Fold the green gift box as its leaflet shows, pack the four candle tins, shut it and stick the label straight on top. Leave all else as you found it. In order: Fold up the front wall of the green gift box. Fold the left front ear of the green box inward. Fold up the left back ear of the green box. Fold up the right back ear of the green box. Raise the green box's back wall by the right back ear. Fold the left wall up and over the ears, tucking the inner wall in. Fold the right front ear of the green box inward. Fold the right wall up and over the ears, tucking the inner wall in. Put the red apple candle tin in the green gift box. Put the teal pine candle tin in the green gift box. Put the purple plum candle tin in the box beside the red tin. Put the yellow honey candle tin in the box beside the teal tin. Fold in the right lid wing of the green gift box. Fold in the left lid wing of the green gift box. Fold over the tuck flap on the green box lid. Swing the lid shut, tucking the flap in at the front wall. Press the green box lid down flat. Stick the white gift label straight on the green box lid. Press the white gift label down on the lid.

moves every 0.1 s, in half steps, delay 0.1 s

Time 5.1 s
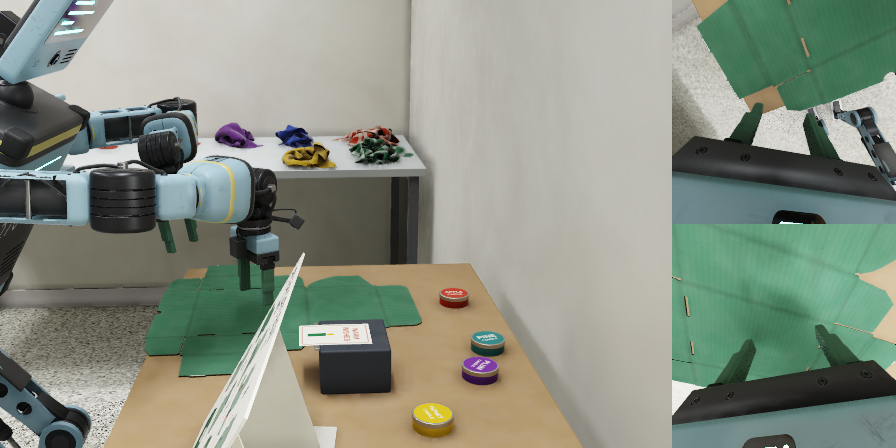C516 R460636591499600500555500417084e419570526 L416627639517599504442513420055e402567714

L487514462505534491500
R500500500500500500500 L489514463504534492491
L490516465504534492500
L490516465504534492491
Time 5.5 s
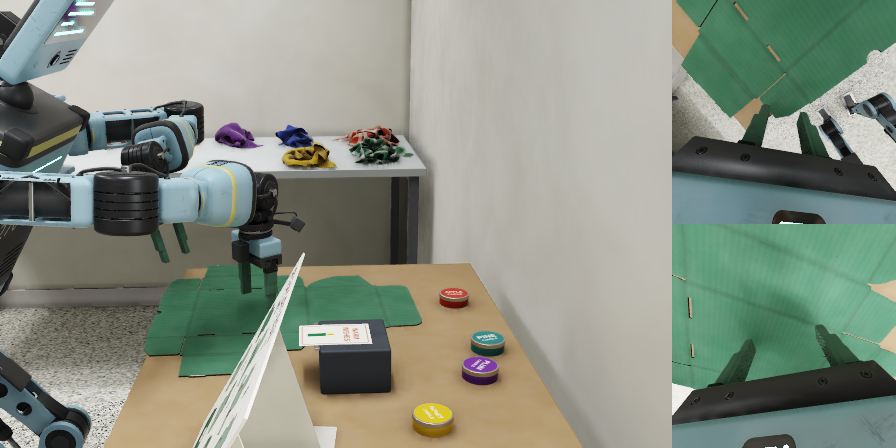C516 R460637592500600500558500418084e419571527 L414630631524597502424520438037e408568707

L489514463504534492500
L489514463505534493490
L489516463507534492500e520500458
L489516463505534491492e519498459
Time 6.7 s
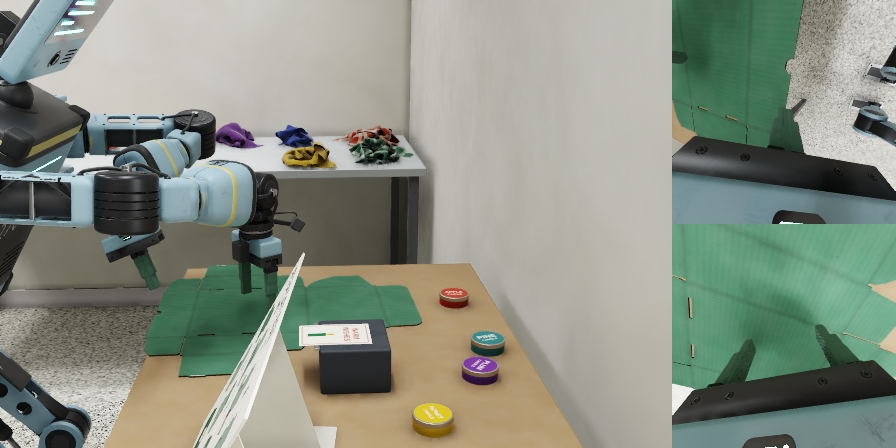C516 R460637592500600500558500418084e419571528 L407638610537592490407538501000e418571684

hold
hold
R496530501 L483514501498500501500
R490558503499498498500e499524506 L468526502
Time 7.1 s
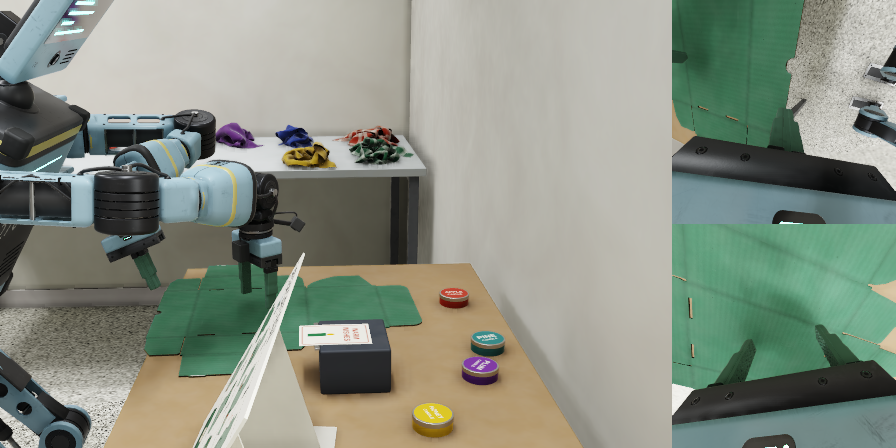C516 R460637592500600500558500418084e419571527 L407639610537592490407538500000e418571684

R491556502 L476520501
R497534500
R499526498
R497528500498502501500 L503502500
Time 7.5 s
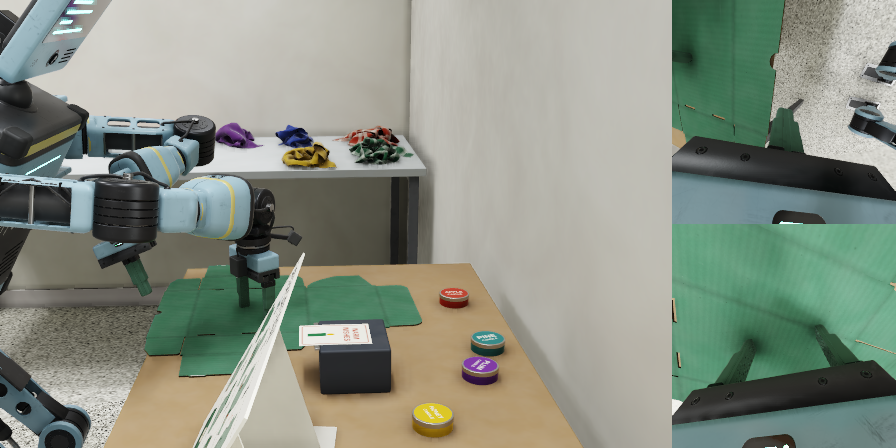C516 R459645593501600500558500419084e419575528 L402642610537592489407537500000e418575683

R487528506498506501500
R476528511498512501500
R465528517498516501500
R464528519498514501500
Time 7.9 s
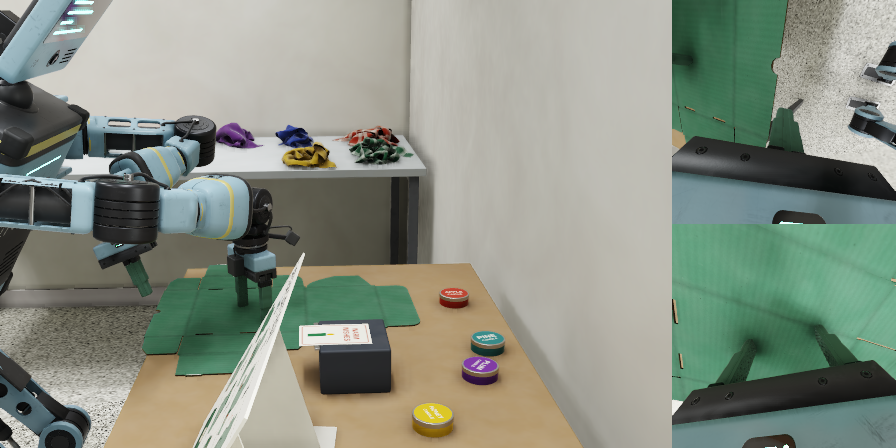C516 R457644594501600500554500416083e419575528 L402642610537592489407537500000e418575683

R476528511498508501500
R488528502
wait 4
L504502502
hold
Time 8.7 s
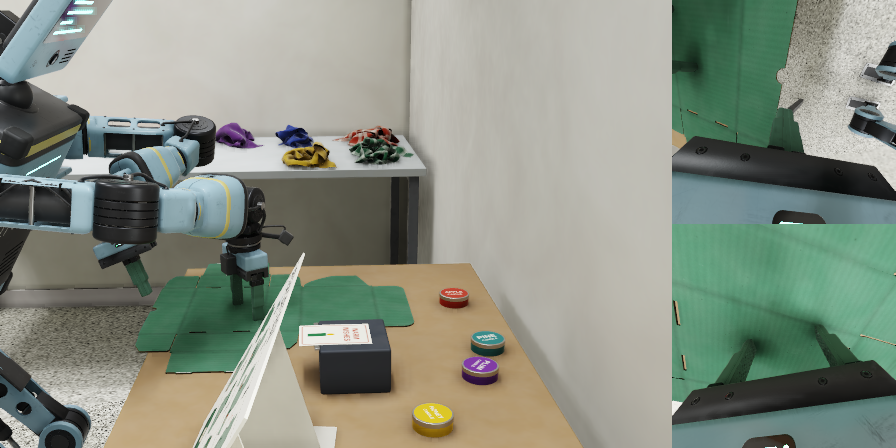C516 R455645595501600501551500414083e419575528 L402642610537592489407537500000e418575683

hold
L502500499
hold
L502504499
L503522495500496500500
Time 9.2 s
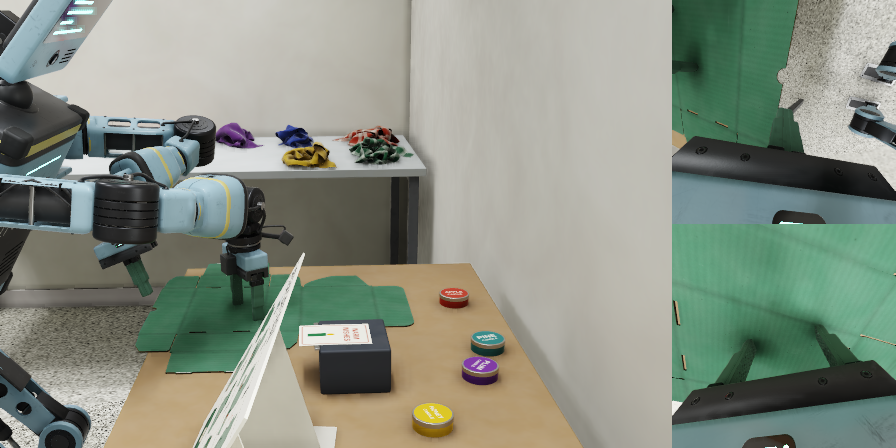C516 R455645595501600501551500414083e419575528 L403642610537592489407537500000e418575683

L506540488500492500500
L507542489e502524483
L508534497
L518518501
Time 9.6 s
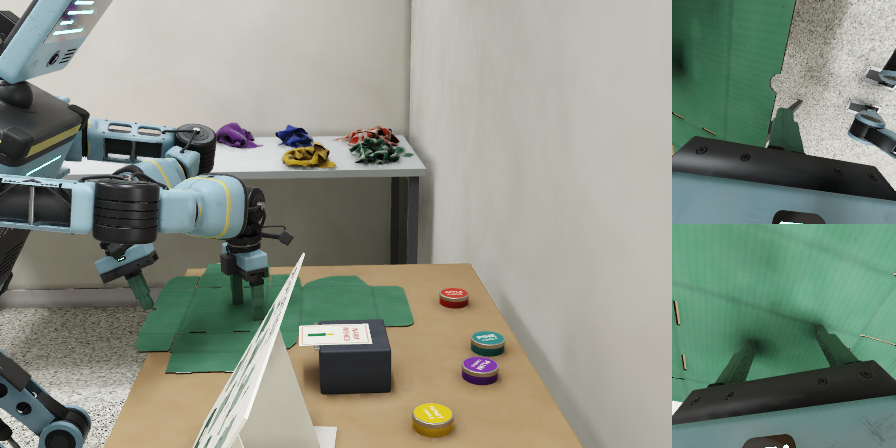C516 R455645595501600501551500414083e419575528 L403650608538592491407537497000e418580680

L528504500
L522488503
L514478502
L514472502
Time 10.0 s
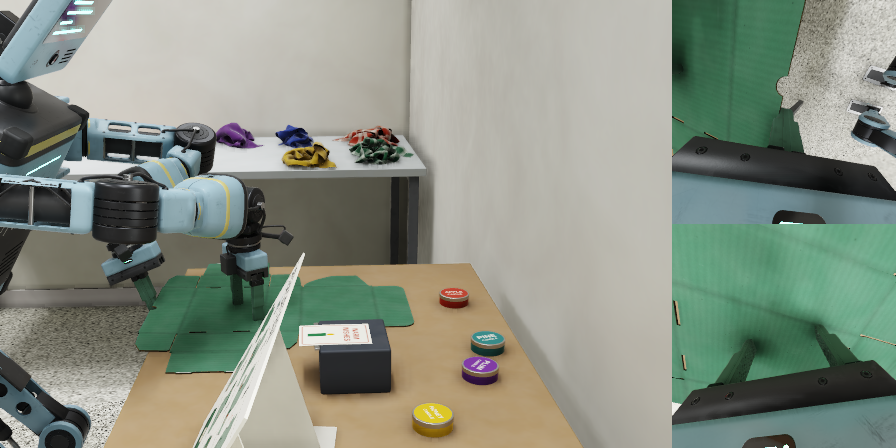C516 R455645595502600501550500414083e419575528 L406650608537592491407537497000e418579682

L516472500
L520470499
L524466501499500498500
L530464502491502505500
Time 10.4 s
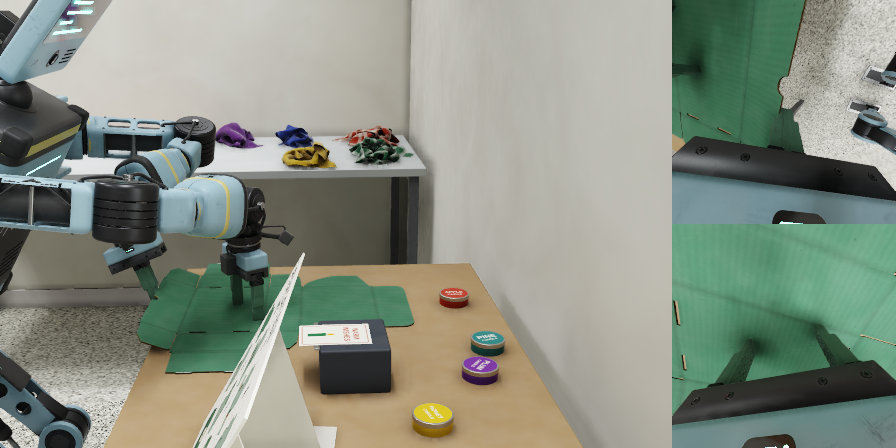C516 R455645595502600501550500414083e419575528 L408643608537593491407536497000e418575683

L534462501482506512500e481470566
L544462501478506515500
L550468501477506513500
R494528499 L555476502476504514500
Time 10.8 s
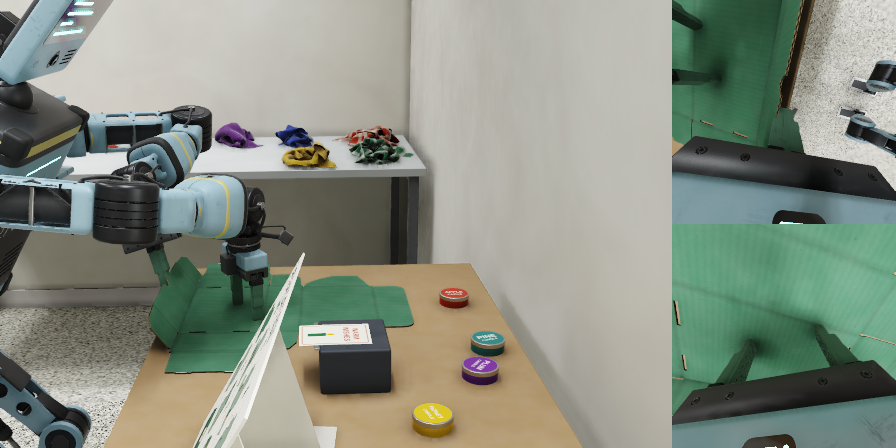C516 R455645595501600501550500413083e419575528 L415635608527593477404528497000e414570694

L561484503475504517500
L564496503478504520500
L565506502476502521500
L561518503476502521500e485524522
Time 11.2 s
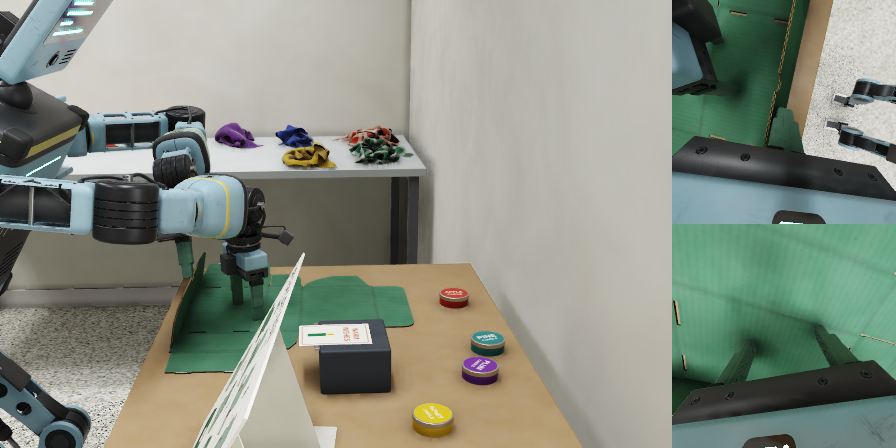C516 R455645595501600500550500413083e419575528 L426633609513591460401513497000e408571706

L554524501477500519500e488528514
L544528501479500512500e491532507
L537532501484498505500
L531538501487498500500
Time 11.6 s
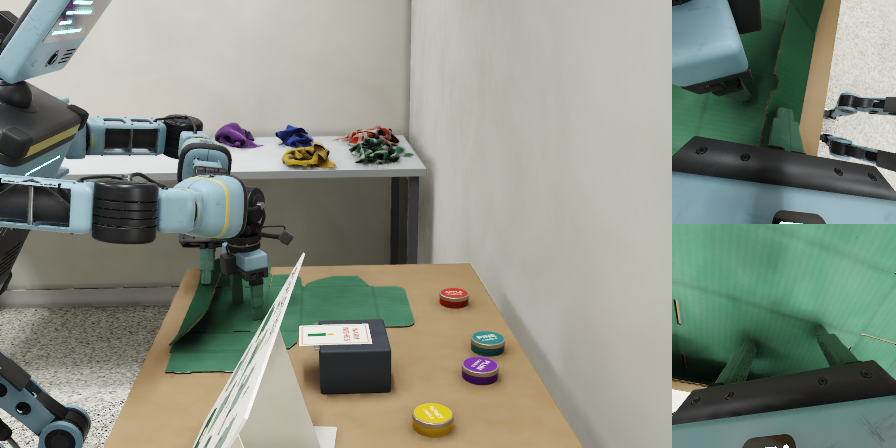C516 R455645596502600501550500413083e419575528 L434637609501584445400500498000e406577709

L530544502493498498500
R494528499498500504500 L527542502498496497500
hold
hold
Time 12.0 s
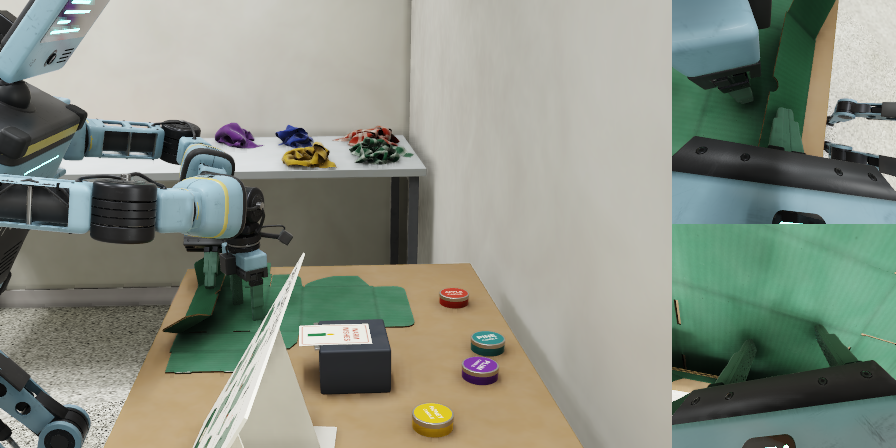C516 R455645596502600501550500413083e419575528 L435639609500580440400499498000e404581711

hold
hold
hold
L516520500
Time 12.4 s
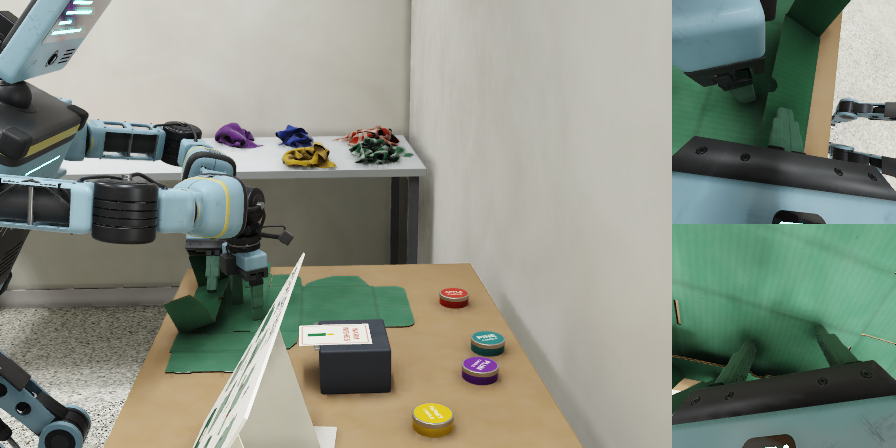C516 R455645596501600501550500413083e419575528 L436641609500580440400499498000e404582710

hold
hold
hold
hold
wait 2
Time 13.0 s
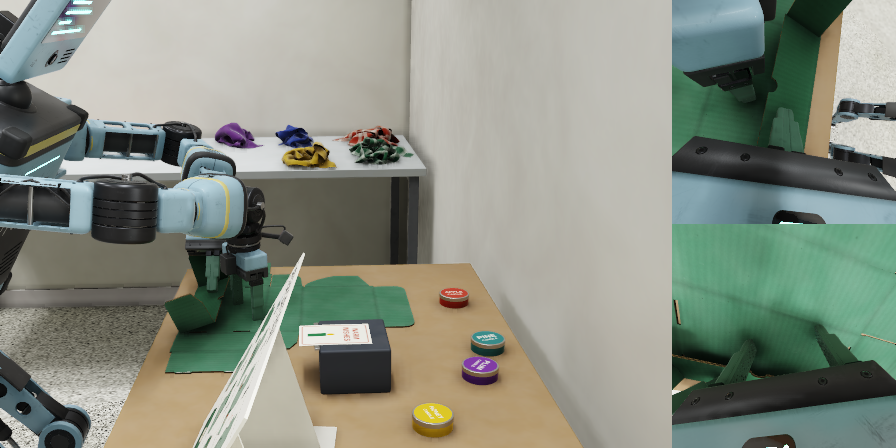C516 R455645596501600501550500413083e419575528 L436641609501580440400499498000e404581710

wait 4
L514514502503498498500
L506482501515498493500
L494448502527498489500
L463438501527498489500
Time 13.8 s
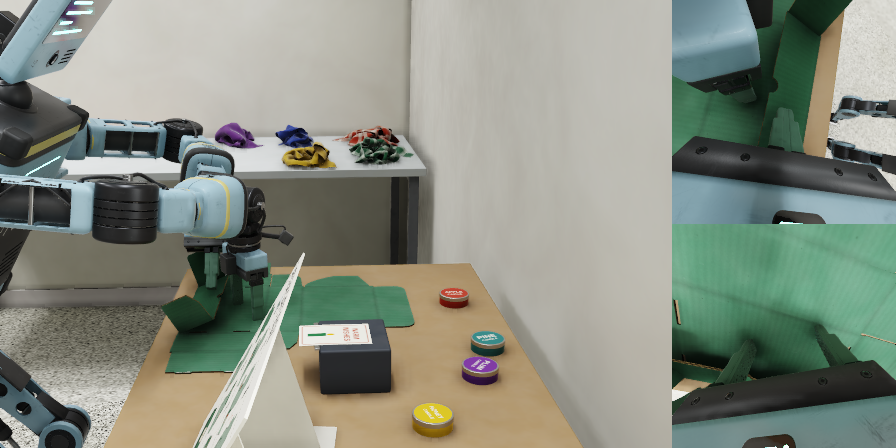C516 R455645596501600500550500413083e419575528 L436637609503584446400502497000e405579710

L428454499519498492500e506448498
L409488498511498494500e502472499
L410514500508500497500
L444516501
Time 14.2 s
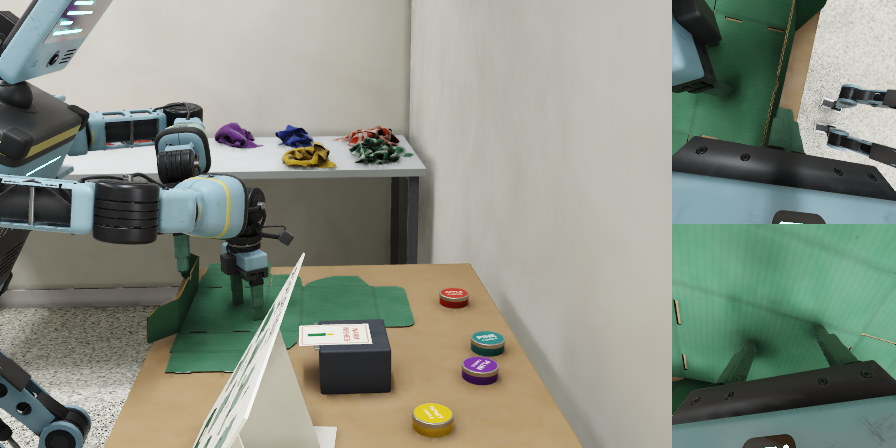C516 R455645596501600500550500413083e419575528 L420630609509590457400508496000e407569708

L482506499500500500500
hold
hold
hold
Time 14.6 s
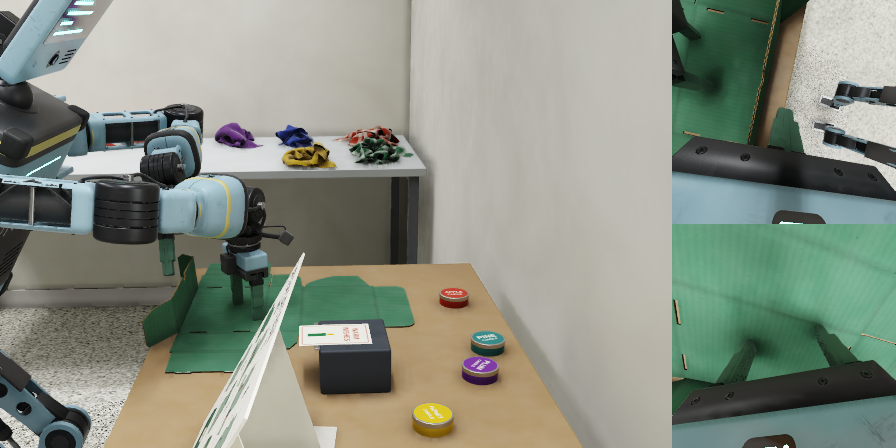C516 R455645596501600500550500413083e419575528 L415631609510590458400509496000e407570708

L501506517498488507500
L500508536496476514500
L500508541492472516500
L500508541492470516500
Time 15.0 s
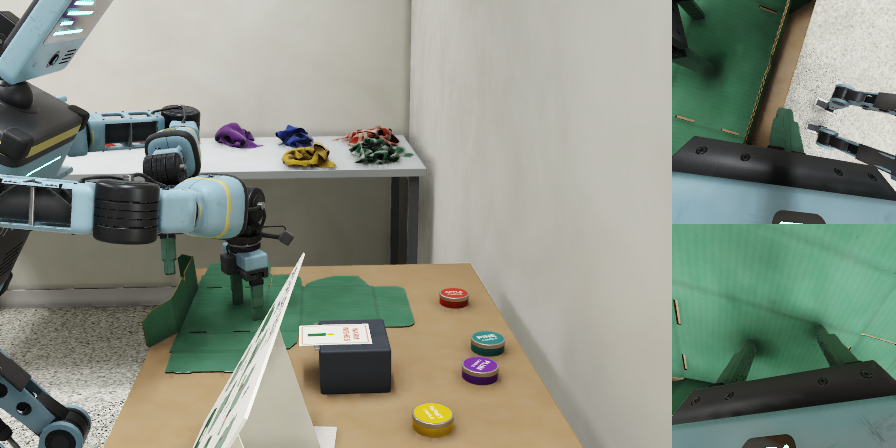C516 R455645596501600500550500413083e419575528 L415632614509590457401502485000e404571712

L500508541494470515500
L500508541495470517500
L501508540494470518500
L501510537494472515500
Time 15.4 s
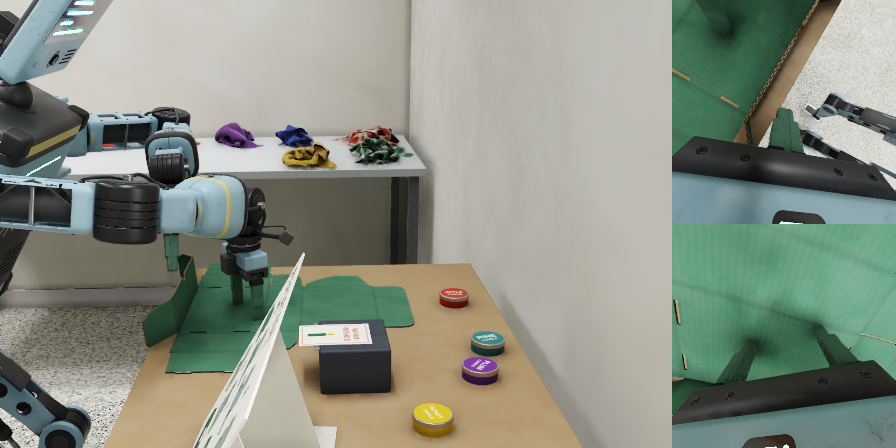C516 R455645596501600500550500413083e419575528 L414634623508589454408490463000e396574722

L501514533495472517500e468500528
L500518528496470518500
L501518524498470517500
L502520522498472517500
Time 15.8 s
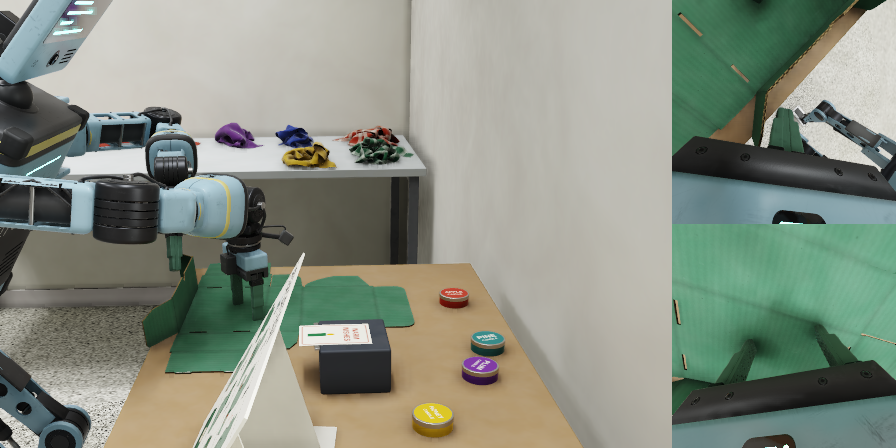C516 R455645596501600500550500413083e419575528 L414637630508588453420477444000e388574728

L502520522498472517500
L507520525498470517500
L534512537498470517500
L564504546496470518500
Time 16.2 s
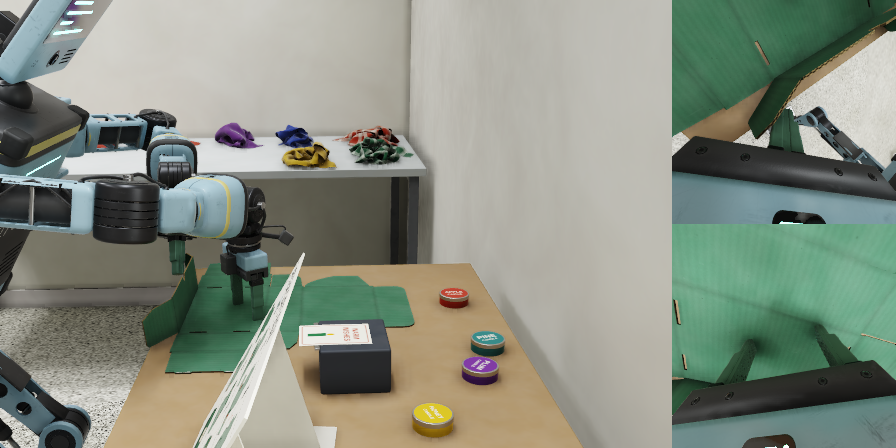C516 R455645596501600500550500413083e419575528 L415641635507588453438467429000e384576731

L581502528498470520500
L584502500499472521500e543496471
L576500467499474521500e561498454
L559500446499474518500e563502447
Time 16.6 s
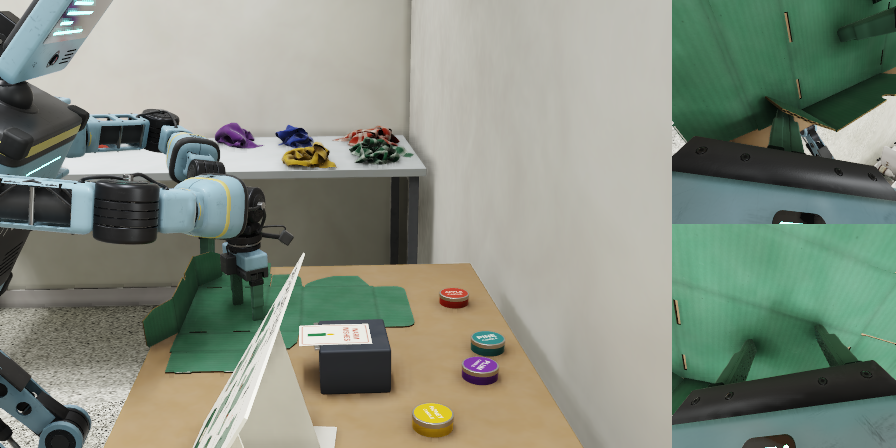C516 R455645596501600500550500413083e419575528 L431641639504588453461458418000e386576729

L535500434499474518500e557504447
L511502433499476518500e549504449
L491502438500478513500
L475502446500480510500
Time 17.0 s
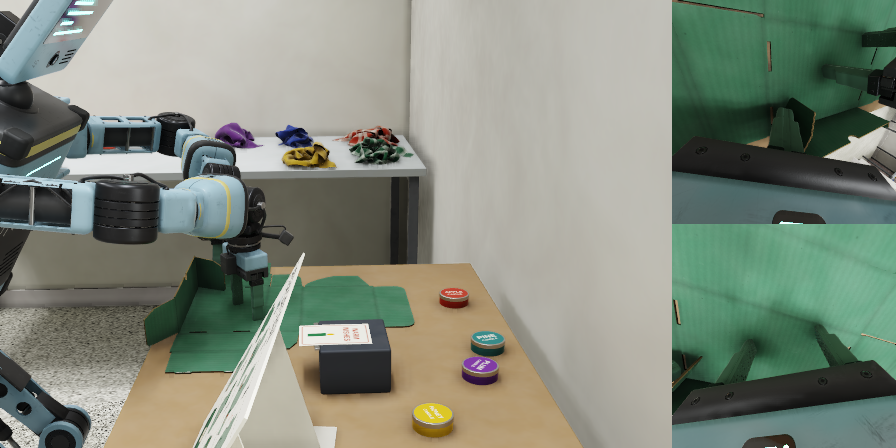C516 R455645596501600500550500413083e419575528 L437641625500588453483454413000e399577718

L469502461499484508500
L472502474498488507500
L482502487499492506500
L495496497501498502500
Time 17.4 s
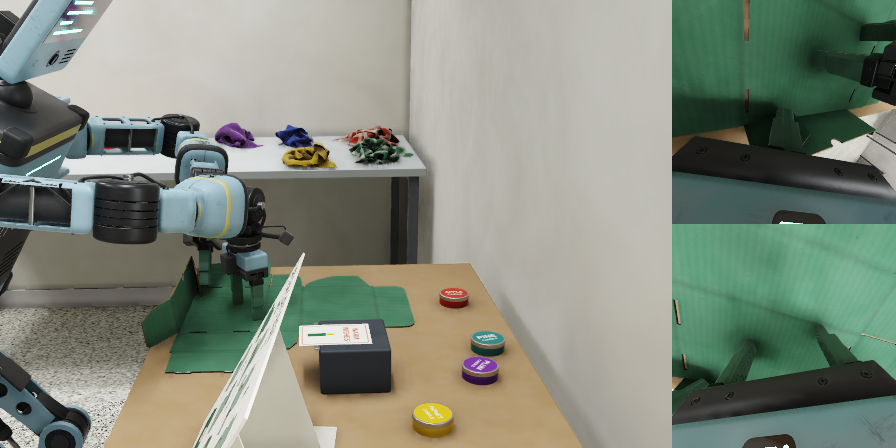C516 R455645596501600500550500413083e419575528 L430641617501588453495453412000e402577714

L512468506500504497500
L524438514499508496500
L529422523499512496500e493456513
L529422530502512496517
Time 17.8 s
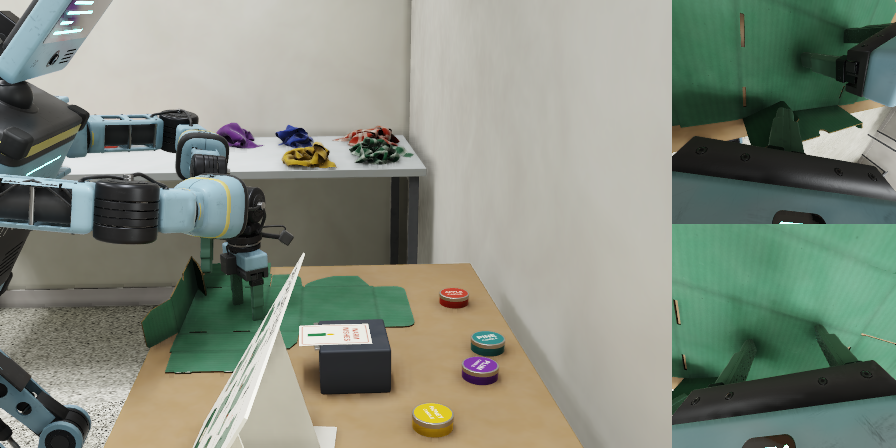C516 R455645596501600500550500413083e419575528 L433631619501588453492453412000e402574714

L537448537512502498500
L547480540522490503529
L554498542528486506500
L558504544529486508513
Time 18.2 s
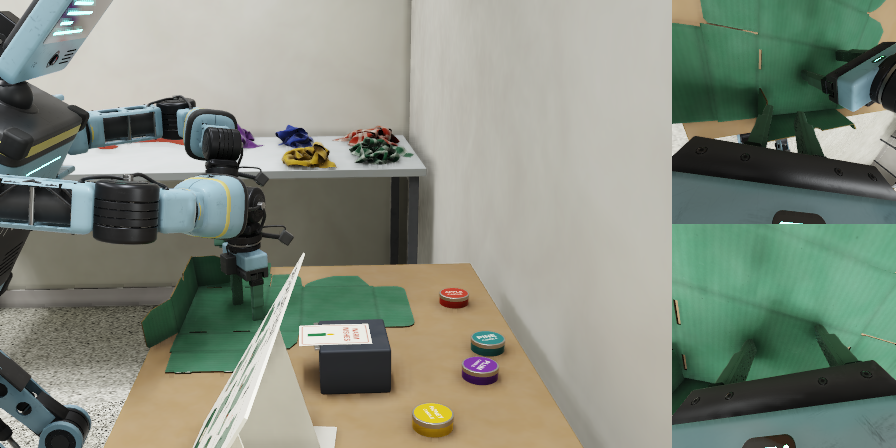C516 R455645596501600500550500413083e419575528 L441622627501593463493463407035e402566715

L564518546527488504500
L573532547522490503500
L576546542517494502500e521506468
L573554534513498500500
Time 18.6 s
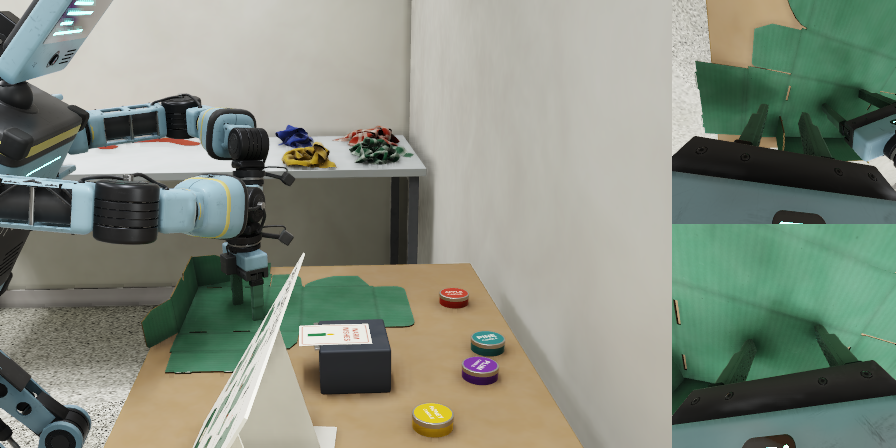C516 R455645596501600500550500413083e419575528 L455626637500598480502480402044e407564708

L573558531510500500500
L568556531507500499500
L543536519504500499500
hold
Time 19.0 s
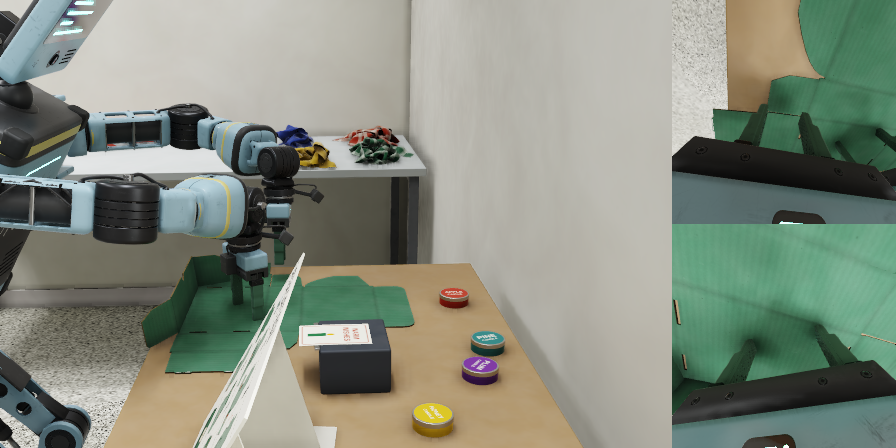C516 R455645596501600500550500413083e419575528 L468637643499599487502487401044e411569700

hold
hold
L502524503
L505546506500498500500
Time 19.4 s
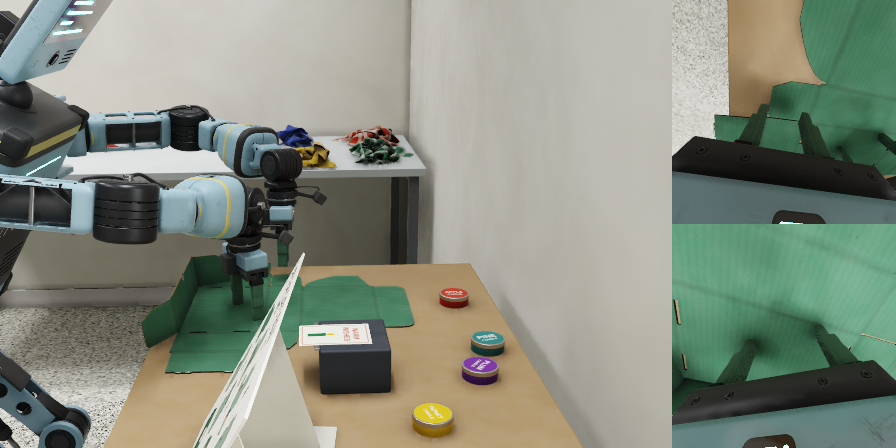C516 R455645596501600500550500413083e419575528 L470638644500599488502488401044e412570699

L504546505
L503530498
L501516489e504500492
L502508483
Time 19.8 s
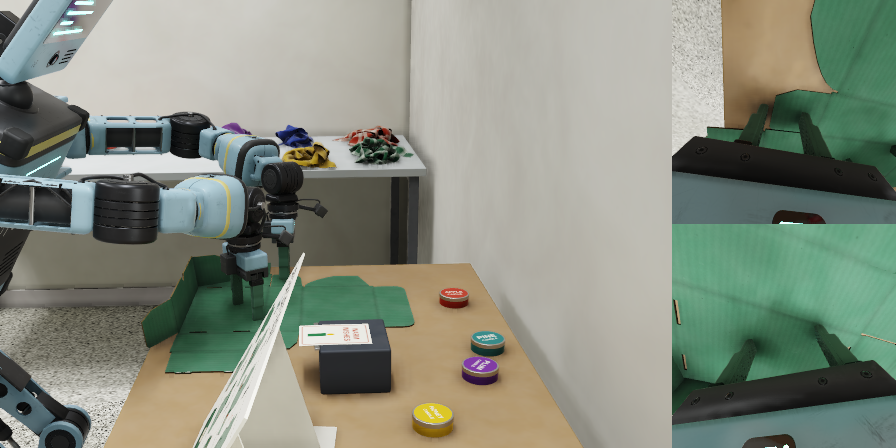C516 R455645596501600500550500413083e419575528 L470646644500599488503488401045e412574699

R494528499 L503508475
L502504473
L501494479
L500478477
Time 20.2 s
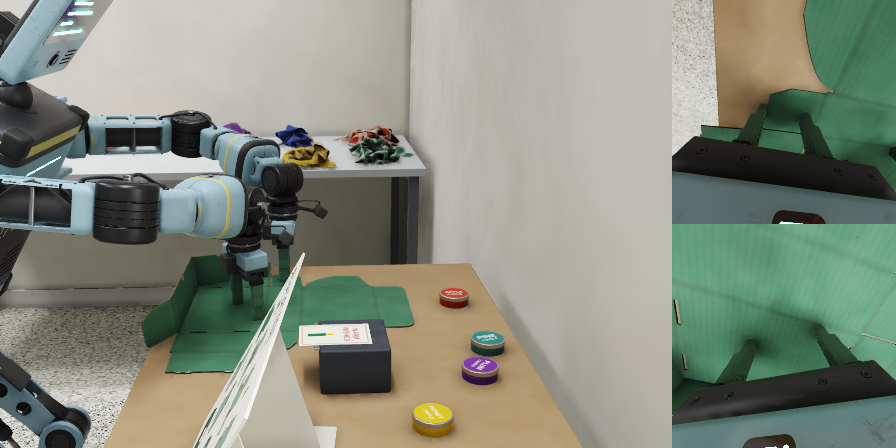C516 R455645596501600500550500413083e419575528 L471646642500600490503490401047e413573696

L502464473
L500460472
L501464466
L501470469
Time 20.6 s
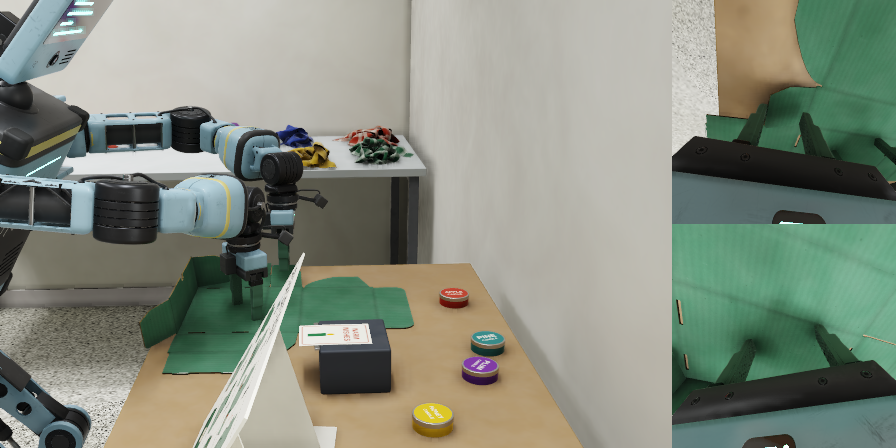C516 R454645595501600500550500413083e419575528 L471638640500599490503490401046e414570696

L500488497493500501500
L498512530490500500500e485504535
L500540538490500500500
L503552523490500500500
